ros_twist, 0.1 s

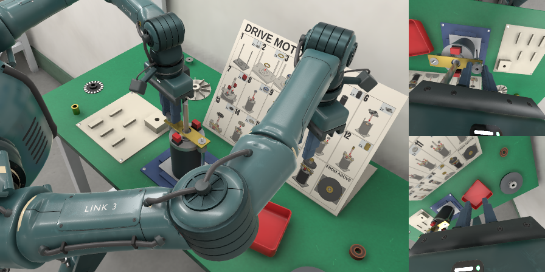R 559 -239 1046, -1 0 -100, 2 -100 0, 26. L 404 19 968, 0 0 -100, -24 97 0, 23. Base. Camera 186 -603 1587, 30 62 -73, 90 -43 0

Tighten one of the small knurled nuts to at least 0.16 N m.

right_twist: {linear: {x: 0.000, y: 0.000, z: 0.000}, angular: {x: 0.00, y: 0.00, z: 0.00}}
right_gripper: {position: 0.026}
left_twist: {linear: {x: 0.000, y: 0.000, z: 0.000}, angular: {x: 0.00, y: 0.00, z: -0.68}}
left_gripper: {position: 0.000}
cmd_vel: {linear: {x: 0.000, y: 0.000}, angular: {z: 0.00}}
